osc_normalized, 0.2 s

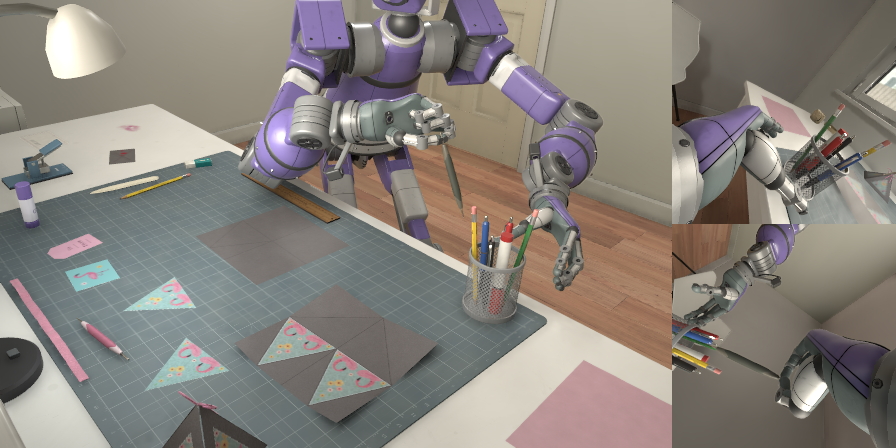R 704 -121 261, 93 36 6, -36 91 18, 0, tips 18 39 106, 19 51 108, 6 44 64, -10 42 56. L 740 23 67, 40 -85 -34, -90 -43 1, 96, tips 15 12 123, 21 -106 124, 4 -106 125, -13 -107 122. Camera 1453 -457 559, -85 20 -48, 22 98 1

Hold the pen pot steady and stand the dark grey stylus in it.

[0.000, -0.003, 0.000, 0.000, 0.000, 0.000, 1.00, 0.000, 0.000, 0.000, 0.000, 0.000, 0.000, 0.000, 0.000, 0.000, 0.000, 0.000, 0.000, 0.000, 0.000, 0.000, 0.000, 0.000, 0.000, -1.00, 0.000, 0.000, 0.000, 0.000, 0.000, 0.000, 0.000, 0.000, 0.000, 0.000, 0.000, 0.000]
